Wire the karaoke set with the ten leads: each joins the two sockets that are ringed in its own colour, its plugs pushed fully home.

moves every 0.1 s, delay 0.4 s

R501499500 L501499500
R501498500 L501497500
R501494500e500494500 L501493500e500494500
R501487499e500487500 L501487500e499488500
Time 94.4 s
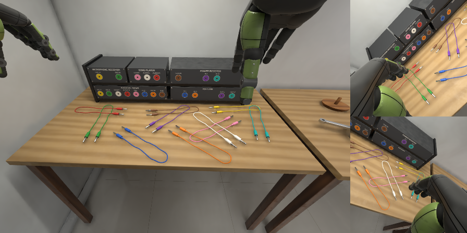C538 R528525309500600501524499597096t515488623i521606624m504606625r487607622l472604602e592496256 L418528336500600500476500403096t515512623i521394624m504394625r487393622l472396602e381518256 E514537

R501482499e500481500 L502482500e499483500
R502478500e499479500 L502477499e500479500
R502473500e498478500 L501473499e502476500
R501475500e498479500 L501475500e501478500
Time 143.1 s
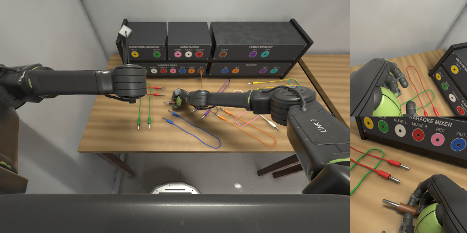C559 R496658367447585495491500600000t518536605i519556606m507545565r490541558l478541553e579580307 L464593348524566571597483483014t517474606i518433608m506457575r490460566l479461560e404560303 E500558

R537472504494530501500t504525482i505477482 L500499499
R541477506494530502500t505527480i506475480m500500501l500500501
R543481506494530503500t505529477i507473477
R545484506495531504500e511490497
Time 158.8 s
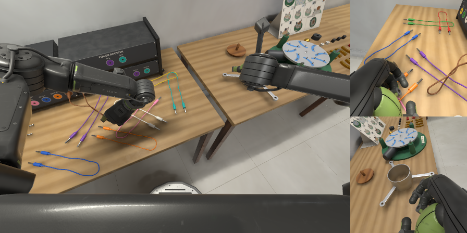C559 R561593358475566571597518517014t517527606i517568608m506544574r490540566l478539559e616558289 L434635335456580541563495578014t517474606i518433608m506457575r490460566l479461560e417556310 E500558

L495506497499495499500
L499501498
L500499499500500500500
hold
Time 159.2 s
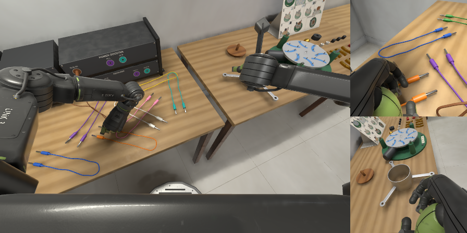C559 R561593358475566571597517517014t517527606i517568608m506544574r490540566l478539559e616558288 L424651329449584516529499596014t517474606i518433608m506457575r490460566l479461560e414567307 E500558

hold
hold
hold
L497502500
L494506502500499500500
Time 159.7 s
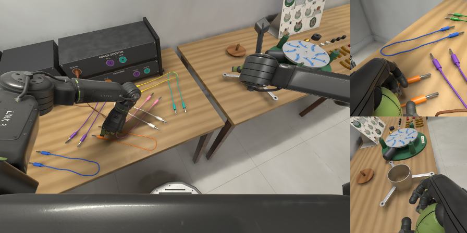C559 R561593358475566571597517517014t517527606i517568608m506544574r490540566l478539559e616558288 L423653328449585513524500597014t517474606i518433608m506457575r490460566l479461560e414569306 E500558

L493511502
L493514502501499500500
L494514502
L497512500
L499508499
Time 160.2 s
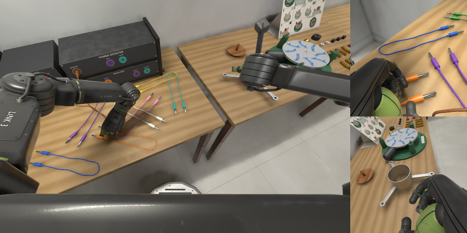C559 R561593358475566571597517517014t517527606i517568608m506544574r490540566l478539559e616558288 L421655329448585512524500597014t517474606i518433608m506457575r490460566l479461560e414570306 E500558

L500504499
L500502499
hold
hold
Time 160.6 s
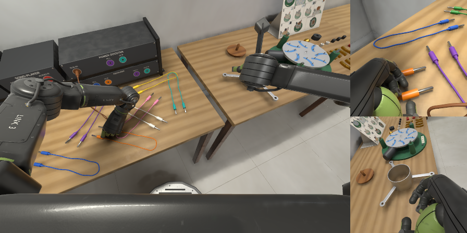C559 R561593358475566571597517517014t517527606i517568608m506544574r490540566l478539559e616558288 L420661330448585513523500597014t517474606i518433608m506457575r490460566l479461560e416573306 E500558

hold
L499502499
L499503499t501499501
L500504499
Li499499500
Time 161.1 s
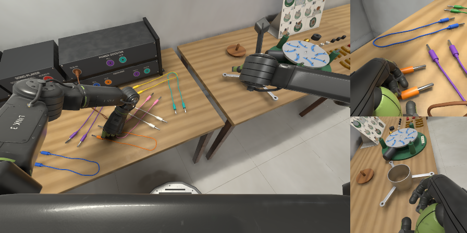C559 R561593358475566571597518517014t517527606i517568608m506544574r490540566l478539559e616558289 L420661330448585513523499597014t517474606i518433608m506457574r490460566l479461560e416574306 E500558

hold
Lt499500501
Li499499501
Lt499495500i500504501
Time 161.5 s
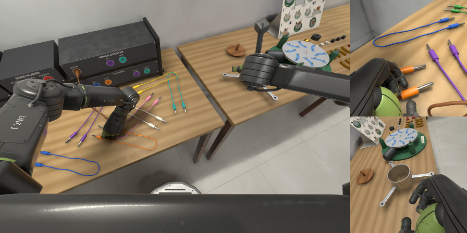C559 R561593359475566571597518517014t517527606i517568608m506544574r490540566l478539559e616558289 L419662330448585513523499597014t518474606i518433607m506456574r490460566l479461560e416574306 E500558

hold
hold
L499504499i501505500
hold
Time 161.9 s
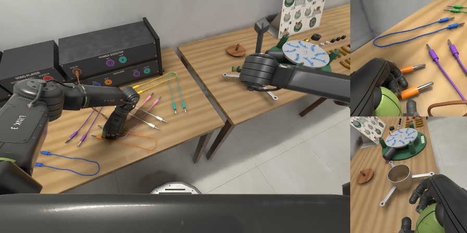C559 R561593359475566571597518517014t517527606i517568608m506544574r490540566l478539559e616558289 L420662330449585513523499597014t518473606i517433607m506456574r490460566l479461560e416574306 E500558

Lt500499500i501504500
Lt499503500i500504500
Li500504501
Li500504501
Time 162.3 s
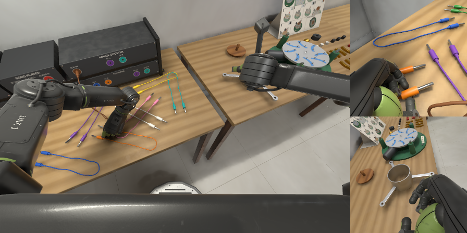C559 R561593359475566571597518517014t517527606i517568608m506544574r490540566l478539559e616558289 L419662330448585513523500597007t518469606i518437607m506457574r490460566l479461560e416574306 E500558

Lt500500501i499500500
L499503500500500500500t500496500i500502499m500500498r500500498l500500498
Lt500495499m500500497r500500497
L499503499i501503499m500500497l501500497
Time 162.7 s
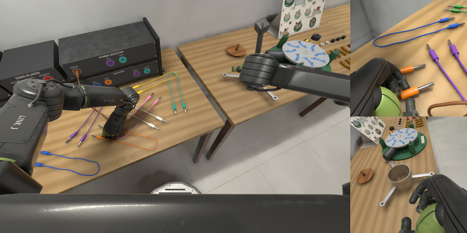C559 R561593359475566571597518517014t517527606i517568608m506544574r490540566l478539559e616558289 L419662330449585513523500597006t518470606i519441607m506457574r490460566l479461560e416574306 E500558

Lt500497499m500500497r500500497
Li500503499m500500497r500500497l501499498
Lt499497499m500500497l500500498
Lm500500497r500500497l500500498
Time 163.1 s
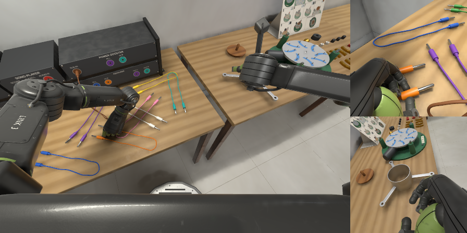C559 R561593359475566571597518517014t517527606i517568608m506544574r490540566l478539559e616558289 L419662330449585512523500597003t518467605i519442607m506456572r490460564l479461558e416574306 E500558

Lt500495498i501506498m500500497l500500498
L500500499t501485492i503515492r500499498l500499499
L500496499t502475484i505523484m500499499l500499499
L500488501501502500500t504470478i507527478m500499499r500499498l500499499
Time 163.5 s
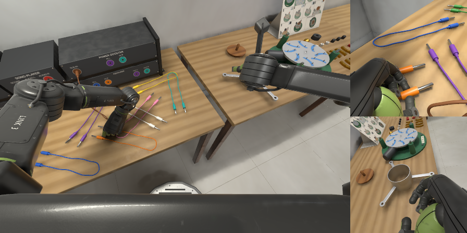C559 R561593359475566571597518517014t517527606i517568608m506544574r490540566l478539559e616558289 L419662330449585512523500597002t519466605i519443606m506456569r490460561l479460556e416575306 E500558

L500479505501506499500t503473482i506524482m500499498r500499498l500499498
L499467513502515498500t503477485i505522485m500500497r500499497
L499458521504523498500t502482489i504519489m500500497l500499498
L501459531505528497500t501486492i503515492m500499497r500499497l500499498
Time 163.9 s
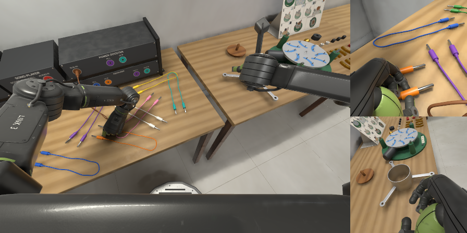C559 R561593358475566571597518517014t517527606i517568608m506544574r490540566l478539559e616558288 L420661330449585513523500597000t518465605i519444607m506456566r490459559l479460554e416574306 E500558

L501467540505532496500r499499499
L500483549504533495500
L500499553503532495500m500500501r499499500
L495510551503528496500t502484491i504517489r500499500
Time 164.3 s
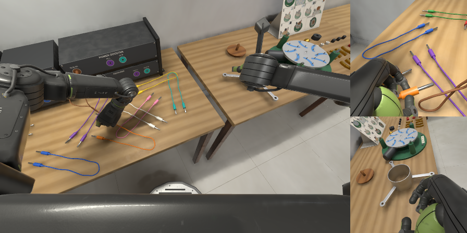C559 R561593358475566571597517517014t517527606i517568608m506544574r490540566l478539559e616558288 L420646338457585529548494588000t518464606i518443608m506455562r490458556l478458551e411564306 E500558

L491515544503522496500t502481488i504519486
L491513530502513497500t503478486i505522484l500500501e505506502
L494507516501505499500t504476483i506524481
L497502507t504473481i506526479
